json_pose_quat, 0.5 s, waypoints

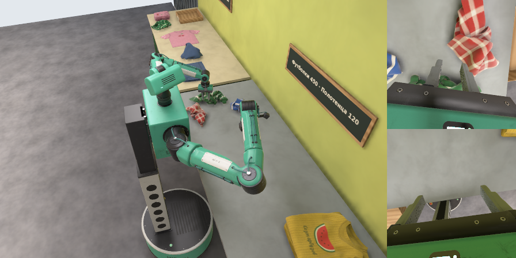R 445 -221 1249, 8 0 -100, 0 -100 0, 110. L 418 554 973, 1 0 -100, -92 40 -1, 36. Base. Camera -23 -1190 2297, 13 73 -68, 97 -23 -6
{"right": {"position": [0.445, -0.221, 1.249], "rotation": [0.001, 0.999, 0.001, 0.040], "gripper": 0.110}, "left": {"position": [0.418, 0.554, 0.973], "rotation": [0.003, -0.548, 0.836, -0.002], "gripper": 0.036}, "base": [0.000, 0.000, 0.000]}

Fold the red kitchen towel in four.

{"right": {"position": [0.446, -0.221, 1.249], "rotation": [0.000, 0.999, 0.001, 0.040]}, "left": {"position": [0.423, 0.554, 0.816], "rotation": [-0.005, -0.549, 0.836, 0.014]}}
